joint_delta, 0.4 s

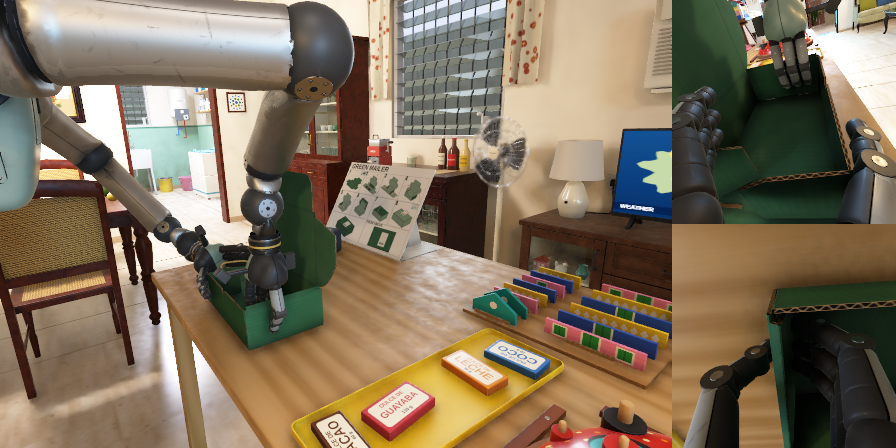R joints 90 25 -119 108 -61 -8 82, 432 -110 42, -1 1 -100, 2 100 1, 9, tips 0 -13 144, 23 14 145, 0 14 144, -23 13 145. L joints 47 57 -101 94 11 43 117, 434 88 79, 13 -99 -11, -94 -9 -32, 126, tips 0 73 145, 23 -72 147, 0 -71 147, -23 -71 146. Torso joints 768. Base. Camera 152 -751 411, 55 80 -25, 82 -58 -4

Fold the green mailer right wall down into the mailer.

R500462496477468505523491t500520490i500493497m500494498r500494498 L493493503486493509527499t500499501i500500500m500499500r500514504 T499 B500500500
